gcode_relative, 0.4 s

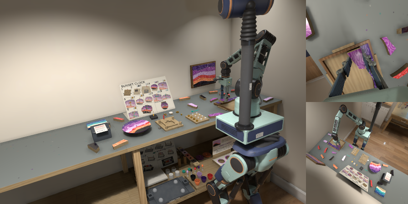R 481 -240 73, 10 -2 -99, 99 -11 11, 43. Base. Camera -759 875 648, 88 -35 -33, -40 -91 -11

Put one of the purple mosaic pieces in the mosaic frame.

G91 G1 X-2.5 Y-1.6 Z-7.6 A0.0 B0.0 C0.0 S33.5
